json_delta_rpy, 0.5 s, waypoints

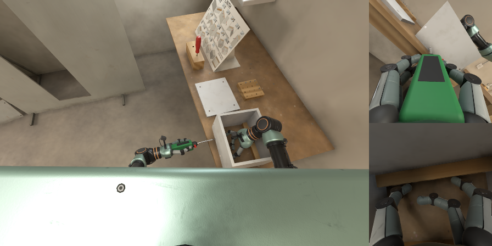R 338 -222 14, -10 46 -88, 99 9 -7, 46, tips 0 -47 145, 12 48 146, -12 -17 119. L 344 -20 15, 26 -97 1, -68 -18 71, 35, tips 0 27 145, 12 -26 146, -12 -25 146. Base. Camera 113 -1 773, 42 0 -91, 1 -100 0

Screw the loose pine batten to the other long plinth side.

{"right": {"position": {"x": -0.4, "y": 0.9, "z": -0.4}, "rotation": {"roll": 0.1, "pitch": 0.1, "yaw": 0.6}, "grip": 0.35, "thumb": {"thumb_x": 0.0, "thumb_y": 0.2, "thumb_z": 0.0}, "index": {"index_x": 0.0, "index_y": -3.1, "index_z": 0.9}, "middle": {"middle_x": 0.0, "middle_y": 0.1, "middle_z": 0.2}}, "left": {"position": {"x": -3.0, "y": 12.0, "z": 1.4}, "rotation": {"roll": -0.4, "pitch": -0.1, "yaw": -0.2}, "grip": 0.16, "thumb": {"thumb_x": 0.0, "thumb_y": -42.5, "thumb_z": -24.6}, "index": {"index_x": 0.0, "index_y": 34.6, "index_z": -15.2}, "middle": {"middle_x": 0.0, "middle_y": 34.5, "middle_z": -15.2}}}
